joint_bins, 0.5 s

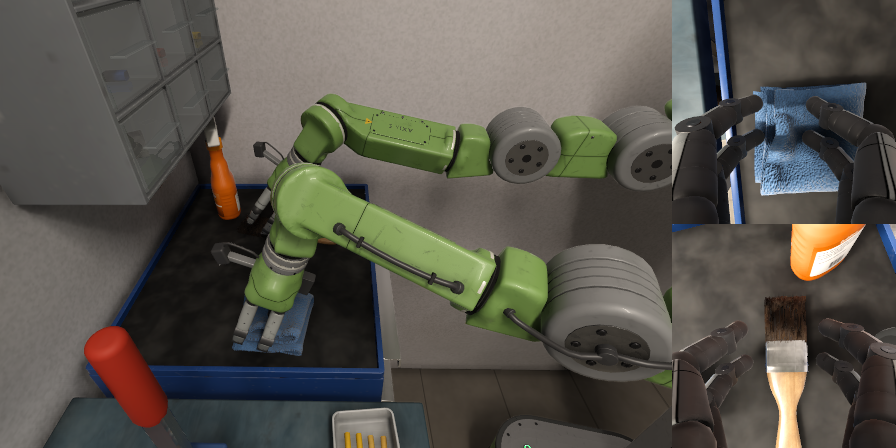R joints -4 59 18 24 153 79 -105, 845 -162 53, 56 -3 -83, -5 -100 1, 64, tips 18 -40 147, 18 39 146, -18 40 147, -18 -40 146. L joints -11 46 33 26 142 102 -105, 764 94 37, 37 4 -93, 11 -99 0, 38, tips 18 27 147, 18 -27 147, -18 -27 147, -18 27 147. Torso joints 639. Camera 561 414 502, 18 -77 -61, -98 -22 -1

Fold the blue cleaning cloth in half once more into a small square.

128 128 128 128 128 128 128 129 128 128 128 128 128 128 128 128 128 128 128 128 128 129 121 136 126 131 126 78 128 128 128 128 128 128 128 128 128 128 128 128 128
